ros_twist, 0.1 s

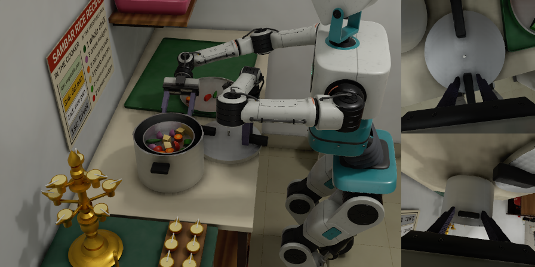R 594 51 129, -7 94 -34, -100 -7 0, 80. L 346 -4 40, 1 0 -100, -8 -100 0, 50. Base. Camera 176 1420 1190, 18 -76 -62, -98 -21 -3

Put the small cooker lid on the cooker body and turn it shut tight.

right_twist: {linear: {x: 0.000, y: 0.000, z: 0.000}, angular: {x: 0.00, y: 0.00, z: 0.00}}
right_gripper: {position: 0.040}
left_twist: {linear: {x: -0.001, y: 0.001, z: -0.005}, angular: {x: 0.00, y: 0.00, z: 0.00}}
left_gripper: {position: 0.010}
cmd_vel: {linear: {x: 0.000, y: 0.000}, angular: {z: 0.00}}
